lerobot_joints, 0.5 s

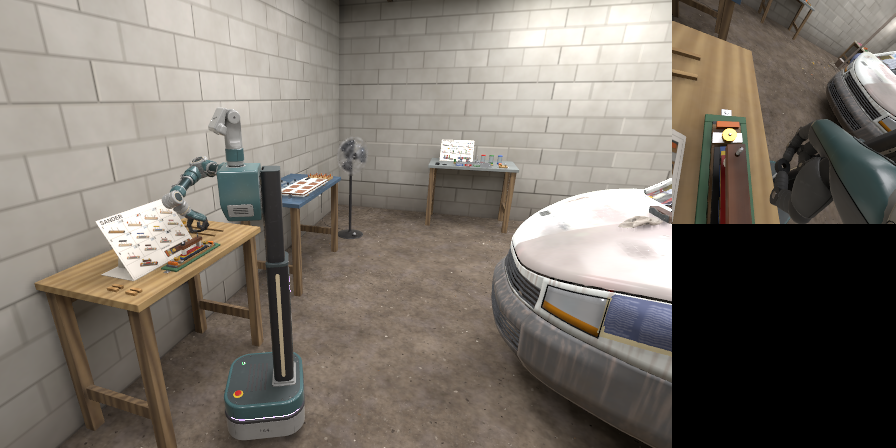R joints 91 50 -111 128 104 -100 -130, 289 -191 130, 2 -4 -100, -87 -49 0, 6, tips 18 32 106, 18 61 108, 6 46 62, -10 43 56, -22 42 50. Torso joints 783. Base. Camera -189 1565 768, -11 -94 -33, -99 12 0
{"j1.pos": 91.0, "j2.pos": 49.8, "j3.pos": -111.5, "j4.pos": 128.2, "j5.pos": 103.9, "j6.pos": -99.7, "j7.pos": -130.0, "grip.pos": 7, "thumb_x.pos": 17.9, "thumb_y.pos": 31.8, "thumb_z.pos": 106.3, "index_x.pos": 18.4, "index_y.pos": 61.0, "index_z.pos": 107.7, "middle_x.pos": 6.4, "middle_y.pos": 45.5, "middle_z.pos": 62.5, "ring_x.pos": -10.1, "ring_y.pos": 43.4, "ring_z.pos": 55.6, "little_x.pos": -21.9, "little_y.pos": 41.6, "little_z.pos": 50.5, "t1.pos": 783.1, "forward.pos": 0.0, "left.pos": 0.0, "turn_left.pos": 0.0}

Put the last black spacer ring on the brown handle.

{"j1.pos": 92.7, "j2.pos": 61.1, "j3.pos": -109.3, "j4.pos": 119.9, "j5.pos": 109.7, "j6.pos": -100.6, "j7.pos": -128.6, "grip.pos": 0, "thumb_x.pos": 17.7, "thumb_y.pos": 34.7, "thumb_z.pos": 104.7, "index_x.pos": 19.3, "index_y.pos": 56.0, "index_z.pos": 105.0, "middle_x.pos": 6.4, "middle_y.pos": 45.5, "middle_z.pos": 62.4, "ring_x.pos": -10.2, "ring_y.pos": 43.6, "ring_z.pos": 55.5, "little_x.pos": -21.5, "little_y.pos": 41.7, "little_z.pos": 50.4, "t1.pos": 784.1, "forward.pos": -0.1, "left.pos": -0.1, "turn_left.pos": 0.0}
